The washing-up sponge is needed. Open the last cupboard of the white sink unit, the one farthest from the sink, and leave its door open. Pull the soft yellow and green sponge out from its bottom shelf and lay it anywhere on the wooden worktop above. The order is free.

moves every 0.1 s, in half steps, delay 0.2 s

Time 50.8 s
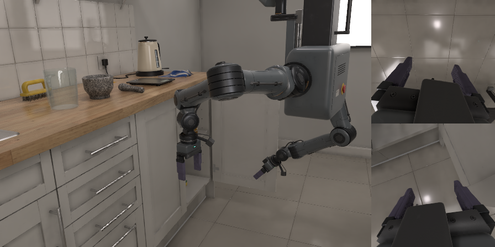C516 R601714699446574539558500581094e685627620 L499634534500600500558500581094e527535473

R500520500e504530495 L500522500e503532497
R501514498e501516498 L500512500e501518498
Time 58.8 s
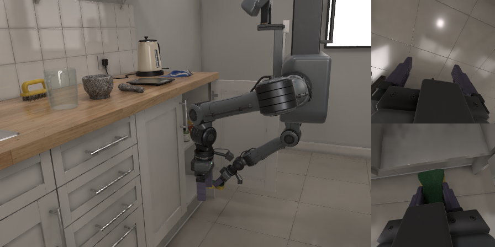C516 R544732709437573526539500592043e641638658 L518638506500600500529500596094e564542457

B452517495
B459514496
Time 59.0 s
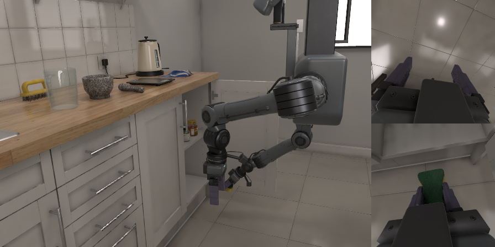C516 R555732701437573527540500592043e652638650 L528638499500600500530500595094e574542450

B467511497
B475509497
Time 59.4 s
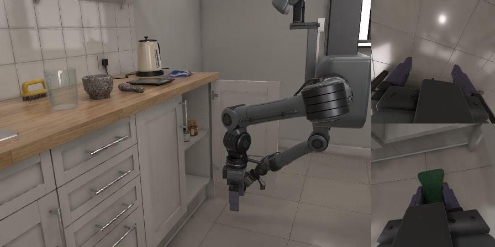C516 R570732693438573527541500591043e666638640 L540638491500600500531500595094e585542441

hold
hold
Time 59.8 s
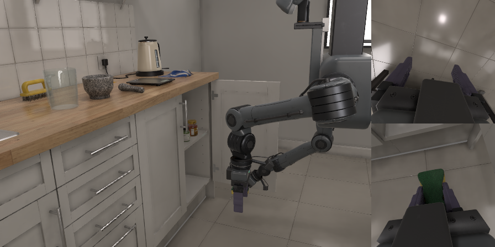C516 R571731693438573528541500591043e668638639 L541638491500600500531500595094e587542440

hold
hold
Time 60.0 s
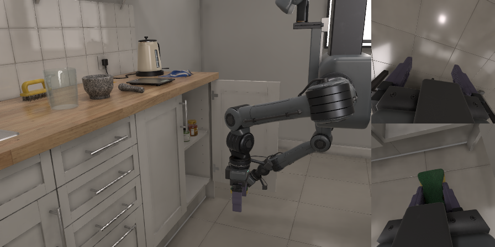C516 R571731692438573528541500591043e668638639 L541638491500600500531500595094e586542440

hold
hold
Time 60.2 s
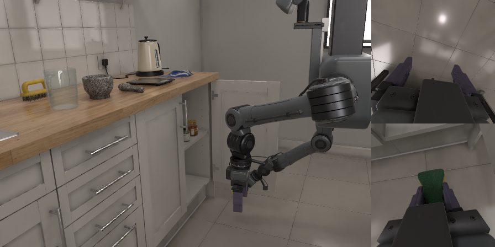C516 R571732692438573528541500591043e668638639 L541638490500600500531500595094e587542440

hold
R490476495502500503500
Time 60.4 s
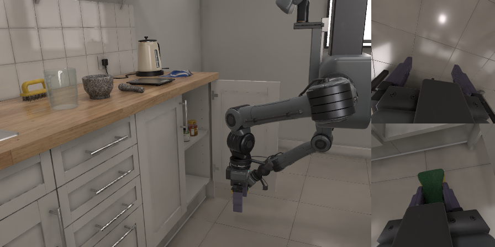C516 R571732692438573528541500591043e668638639 L541638491500600500531500595094e587542440

R476448489504500510500
R463424486506500513500
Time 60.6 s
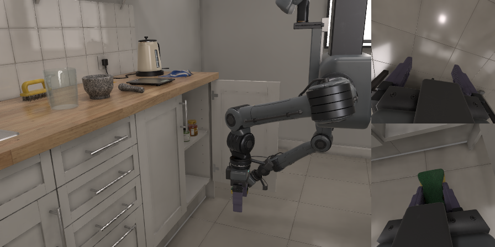C516 R570729692437572528541500591043e669638638 L541638491500600500531500595094e587542440

R453406482507500515500
R451398482508502516500
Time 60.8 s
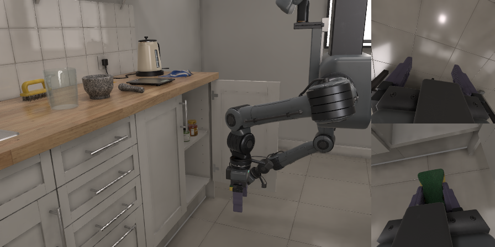C516 R566721690434569529541500591043e671638635 L541638490500600500531500595094e587542440

R452398480508502516500
R453398482508500516500
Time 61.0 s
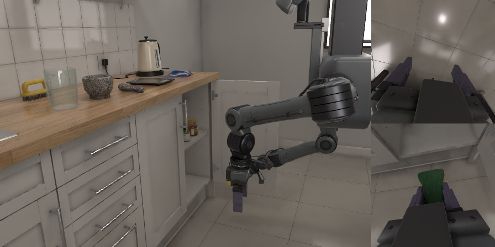C516 R560707688429563532541500591043e672638632 L541638490500600500531500595094e587542440

R453398482506500517500
R454398484508500516500
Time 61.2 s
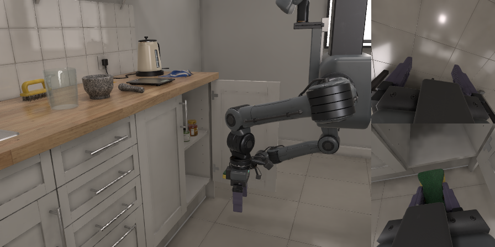C516 R555696686425557534541500591043e673638629 L541638490500600500531500595094e587542440

R457396484507500515500
R461394487506500513500
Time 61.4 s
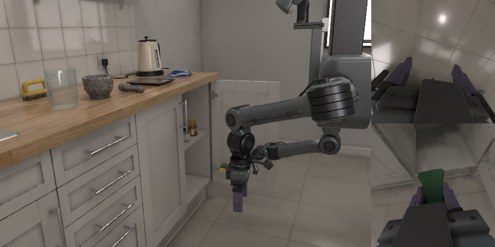C516 R550684684422552536541500591043e673638627 L541638490500600500531500595094e587542440

R465394489506500513500
R466394491505500511500
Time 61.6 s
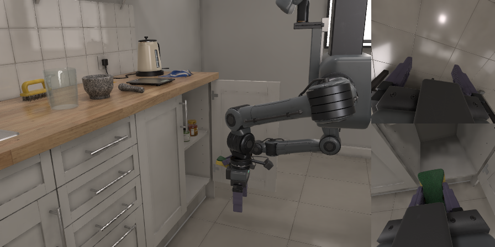C516 R546676683420548536541500591043e672638625 L541638490500600500531500595094e587542440

R469392491505500511500e477500486
R472392494504500510500
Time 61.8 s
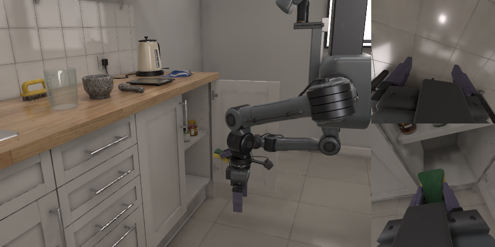C516 R543664682418544537541500591043e671638625 L541638490500600500531500595094e587542440

R473392495503500508500
R477392498504500507500
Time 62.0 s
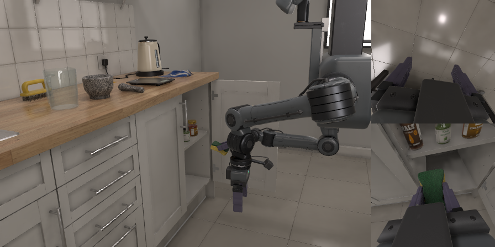C516 R540652681417541538541500591043e668638623 L541638490500600500531500595094e587542440

R481390500504500507500
R484390501
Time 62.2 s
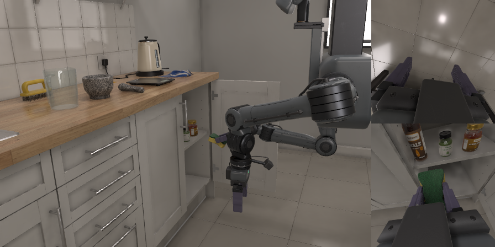C516 R537640680416538538541500591043e664638623 L541638490500600500531500595094e587542440

R487390501502500503500
R489390505
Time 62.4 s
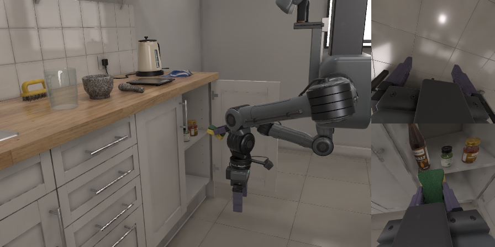C516 R536628681415536539541500591043e660638625 L541638490500600500531500595094e587542440

R493390507
R493390507
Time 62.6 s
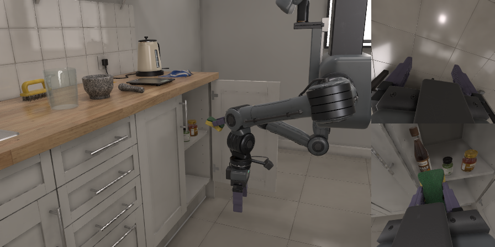C516 R534612681415535539541500591043e654638627 L541638490500600500531500595094e587542440

R493390507499502503500
R493390507
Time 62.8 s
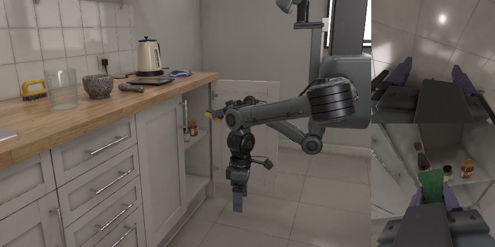C516 R534603682415535539541500591043e647637631 L541638490500600500531500595094e587542440

R493392507
R494390509
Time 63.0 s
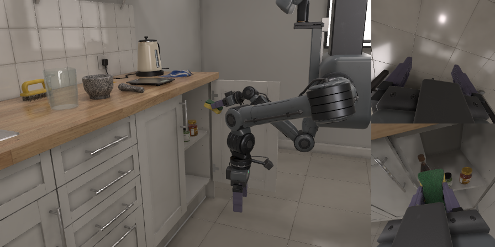C516 R533591682415534539542501591043e639635641 L541638490500600500531500595094e587542440

R495390510
R494390509500500500500
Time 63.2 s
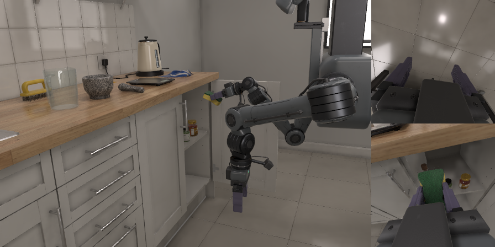C516 R532579683415534539542500591043e632628659 L541638490500600500531500595094e587542440

R493392507
R485396507
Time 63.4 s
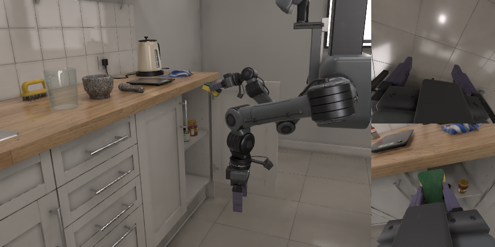C516 R531566684415534540542500591043e626618673 L541638491500600500531500595094e587542440

R476402510500498496500
R457418522495498489500
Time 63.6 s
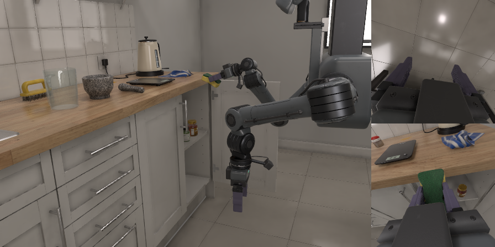C516 R530555685415534539542500591043e618610677 L541638490500600500531500595094e587542440

R438440532492500484500
R424470536490500480500
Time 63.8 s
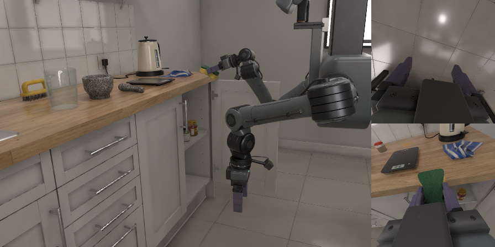C516 R526546687416538538542500591043e609602677 L541638490500600500531500595094e587542440

R419496537491500478500
R419514537490500476500
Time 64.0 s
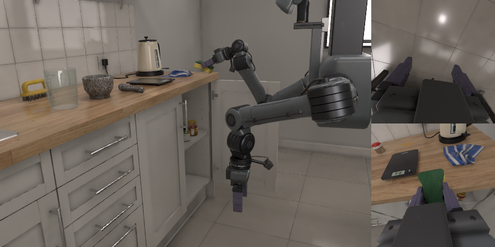C516 R517541691419546537542500591043e600594673 L541638491500600500531500595094e586541440

R420522538490500476500
R425528535491500478500
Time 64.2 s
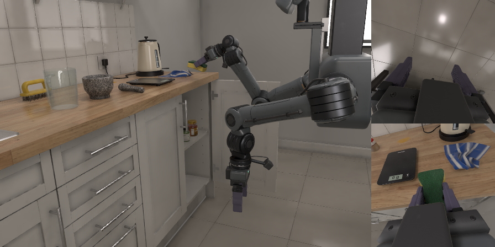C516 R509543695424555535541500591043e594587669 L541638490500600500531500595094e586541440

R432534531492500479500
R447546524491500482500
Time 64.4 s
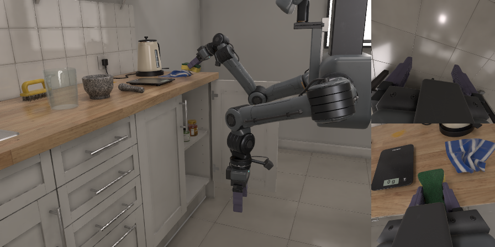C516 R500545699429563532541500591043e590581666 L541638490500600500531500595094e587541440

R463552516494502487539
R479552511496502490500
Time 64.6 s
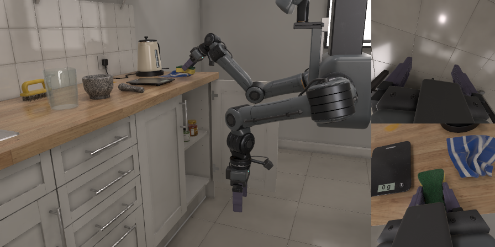C516 R493551702435570529541500591043e587575664 L541638491500600500531500595094e587541440

R488546507498500494500
R493528504498500497500
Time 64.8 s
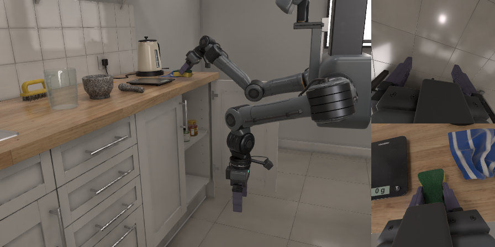C516 R491556703437573529542500591057e586575663 L541638490500600500531500595094e587542440

R498510501
hold
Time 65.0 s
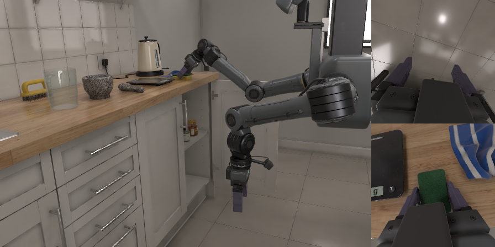C516 R490559703438573528542500591078e586576662 L541638490500600500531500595094e587542440

hold
hold
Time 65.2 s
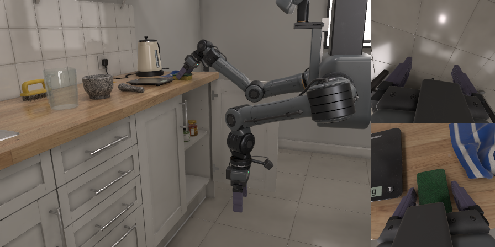C516 R491559703438573528542500591082e586576662 L541638490500600500531500595094e587542440

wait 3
R498498501
hold
hold
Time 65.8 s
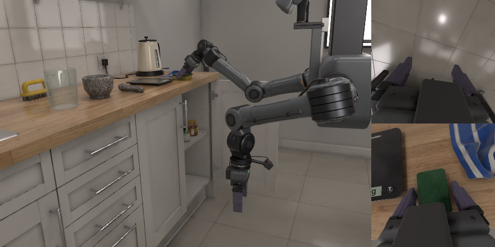C516 R490559703438573528542500591082e586575662 L541638490500600500531500595094e587542440

hold
hold
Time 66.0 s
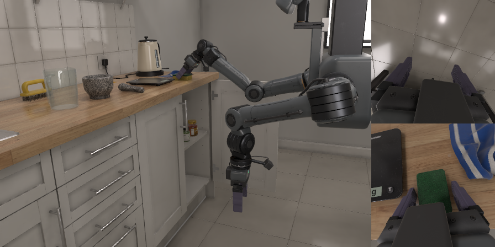C516 R490558704438573528542500591082e586575662 L541638490500600500531500595094e587542440

R502498499501500502503
R515480493505500508500
R532462487508500516506
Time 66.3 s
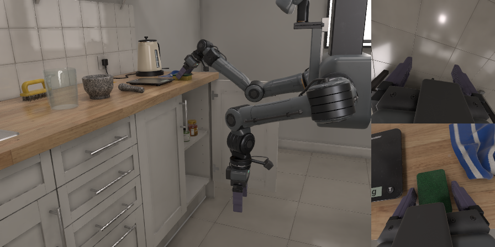C516 R490558703438573528542500591082e587576662 L541638490500600500531500595094e587542440

R552448477510500524500
R566442470514500529510
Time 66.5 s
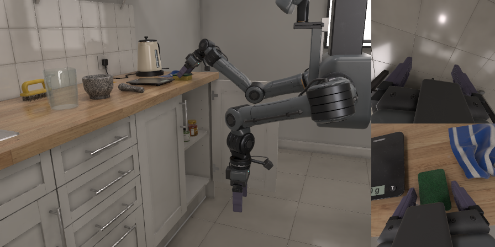C516 R494554702433568530542500591082e588579663 L541638490500600500531500595094e587542440

R575444465516500533500
R575452465516500533500
